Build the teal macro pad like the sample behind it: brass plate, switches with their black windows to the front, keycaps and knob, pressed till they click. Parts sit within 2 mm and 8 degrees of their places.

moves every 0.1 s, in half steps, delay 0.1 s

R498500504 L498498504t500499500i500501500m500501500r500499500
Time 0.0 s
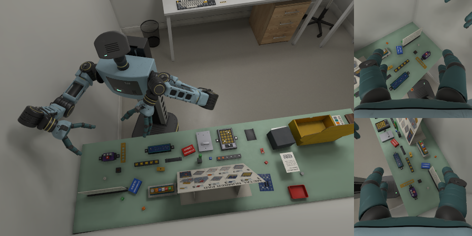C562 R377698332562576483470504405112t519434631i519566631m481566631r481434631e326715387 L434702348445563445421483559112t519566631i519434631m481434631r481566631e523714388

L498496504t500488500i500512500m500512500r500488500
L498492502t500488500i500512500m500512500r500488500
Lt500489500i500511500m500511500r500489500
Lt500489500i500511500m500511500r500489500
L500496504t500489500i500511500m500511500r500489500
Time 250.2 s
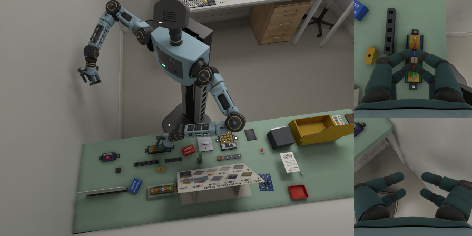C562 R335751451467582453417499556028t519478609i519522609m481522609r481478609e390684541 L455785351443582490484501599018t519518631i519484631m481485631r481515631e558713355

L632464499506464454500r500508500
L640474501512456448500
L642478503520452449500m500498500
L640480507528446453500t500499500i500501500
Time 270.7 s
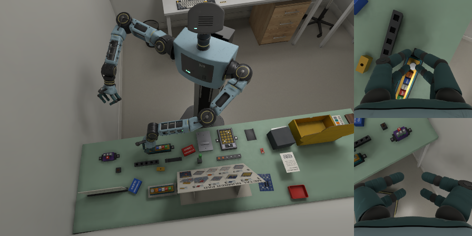C562 R374751411477582447408499539028t519478609i519522609m481522609r481478609e410684509 L430790349468593484456500590000t519507631i519491631m481488631r481511631e523722366

Li500505500m500504500r500495500
Li500504500m500504500r500495500
L502500500m500504500r500495500
L502504500m500504500
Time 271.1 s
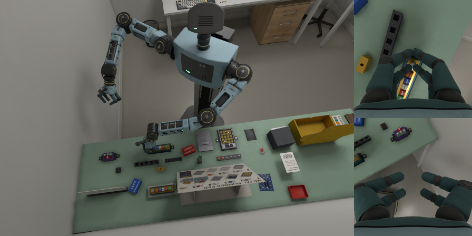C562 R374751411477582447408499539028t519478609i519522609m481522609r481478609e410684509 L430790349468593484456500590000t519506632i519493632m481491631r481506631e523722366

L502508500t500497499i500504499m500501500r500499500
L502512500t500494498i500508497m500505498r500495498
L502518500
L502520500t500495498r500496498
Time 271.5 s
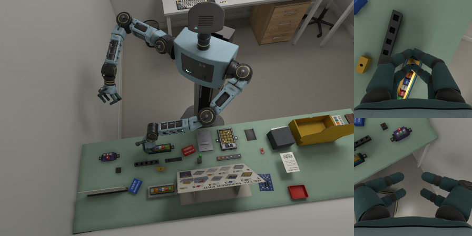C562 R374751411477582447408499539028t519478609i519522609m481522609r481478609e410684509 L430791349468593484456500590000t519505632i519493632m481490632r481504630e522722367

L502524498
L502528496t500496498i500507497
L502530496m500507497
L502534496
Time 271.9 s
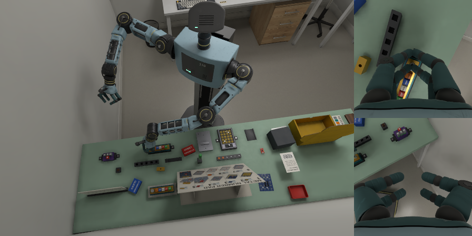C562 R374751411477582447408499539028t519478609i519522609m481522609r481478609e410684509 L430791349468593484456500590000t519505632i519493632m481489631r481504629e521722368

L502536496t500497498i500506497
L502540494
L498504496500500500500
hold
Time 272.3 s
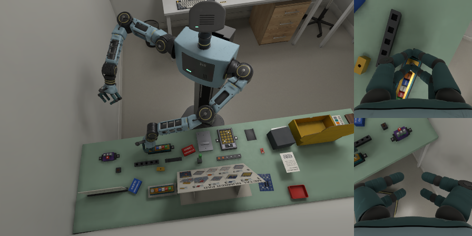C562 R374751411477582447408499539028t519478609i519522609m481522609r481478609e410684509 L429791349469594484456500590000t519506631i519493632m481489631r481503628e520722369

R498502494 Li500505497
Lt500497498
hold
hold
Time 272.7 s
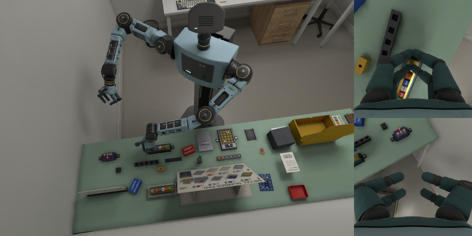C562 R374751411477582447408499539028t519478609i519522609m481522609r481478609e410684509 L429791349469594485456500590000t519506631i519493631m481490631r481503629e520722369

L502488498
L502468500t500502500i500500499m500503499r500503501
L508438504498498506500t500514501i500487500m500491500r500514502
L522412511496494510500t500525501i500476501m500481501r500524502
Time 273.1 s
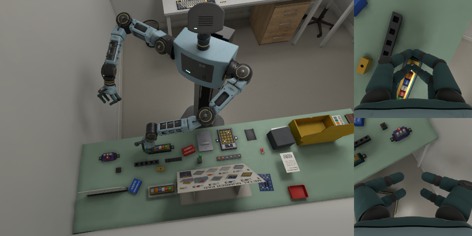C562 R373752411477582447408499539028t519478609i519522609m481522609r481478609e410684509 L429786349467593484455500589010t519514631i519488631m481487631r481510631e522721366

L543398522493490514500t500523500i500476500m500479500r500524501
L561392532491488518500i500484500
L577398541489486520500
L584406545489486520500t500501500i500498500
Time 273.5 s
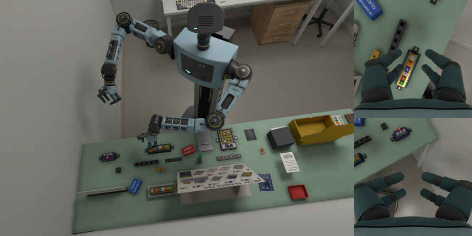C562 R374751411477582447408499539028t519478609i519522609m481522609r481478609e410684509 L438769354460588476449500586048t519533631i519468631m481470631r481530631e534717355

L582422545491486516500
L571436539494490512500t500499500e555496474
L547460526496494508500e532500487
L528480513t500499500i500501500
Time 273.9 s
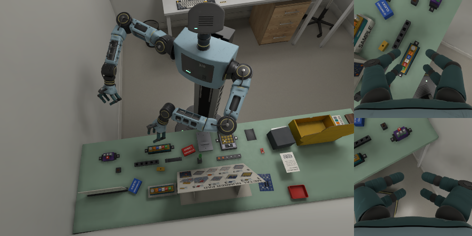C562 R374751411477582447408499539028t519478609i519522609m481522609r481478609e410684509 L448759359455584471445500584048t519532631i519468631m481469631r481531631e545716349

hold
hold
hold
hold
